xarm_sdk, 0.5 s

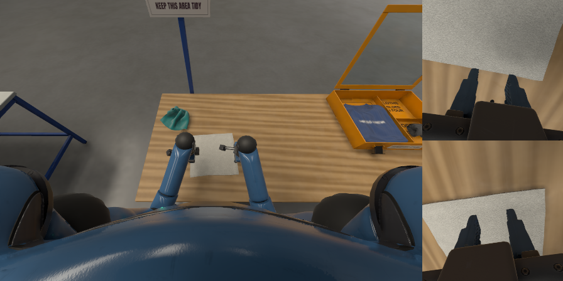R 404 -138 81, 20 0 -98, -98 -3 -20, 40. L 403 105 76, 12 0 -99, -99 -3 -12, 40. Base. Head 0 60. Camera 97 0 788, 50 0 -87, 0 -100 0
right.set_servo_cartesian([404.1, -138.0, 80.8, -168.3, -0.4, -88.4])
right.set_gripper_position(360)
left.set_servo_cartesian([402.5, 104.6, 76.5, -173.1, 0.1, -88.4])
left.set_gripper_position(363)
base.move(0.0, 0.0, 0.0)
head.move(0.1, 60.0)

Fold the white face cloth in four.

right.set_servo_cartesian([480.6, -133.0, 79.6, -174.5, -0.1, -87.4])
left.set_servo_cartesian([474.1, 108.5, 77.8, -177.2, 0.2, -87.2])
base.move(0.1, 0.0, 0.0)
head.move(0.2, 60.0)
